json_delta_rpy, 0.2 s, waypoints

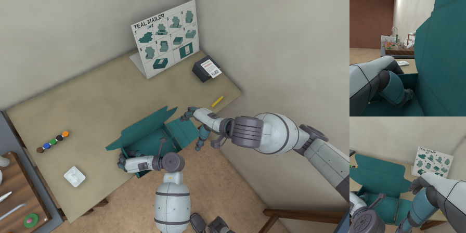R 538 -131 247, 2 26 -97, 96 -29 -5, 111, tips 21 -8 154, 30 124 154, 6 124 154. L 668 110 27, 68 11 -72, -7 -97 -21, 2, tips 24 -43 152, 25 -66 155, 6 -65 154. Base. Camera 456 173 950, 22 -37 -90, -62 -76 16

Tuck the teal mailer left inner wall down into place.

{"right": {"position": {"x": 0.3, "y": 0.0, "z": -0.8}, "rotation": {"roll": 0.0, "pitch": 0.1, "yaw": 0.0}, "thumb": {"thumb_x": -0.1, "thumb_y": -0.3, "thumb_z": -0.4}, "index": {"index_x": 0.0, "index_y": 0.5, "index_z": 0.3}, "middle": {"middle_x": 0.0, "middle_y": 0.7, "middle_z": -0.1}}, "left": {"position": {"x": 0.9, "y": -0.4, "z": -2.0}, "rotation": {"roll": 0.5, "pitch": 0.0, "yaw": 2.0}, "grip": 0.00, "thumb": {"thumb_x": 0.5, "thumb_y": -26.3, "thumb_z": -10.1}, "index": {"index_x": 4.4, "index_y": 21.9, "index_z": -9.4}, "middle": {"middle_x": -0.3, "middle_y": 9.9, "middle_z": -4.9}}, "base": {"forward": 0.0, "left": -0.1, "turn_left": 0.0}}
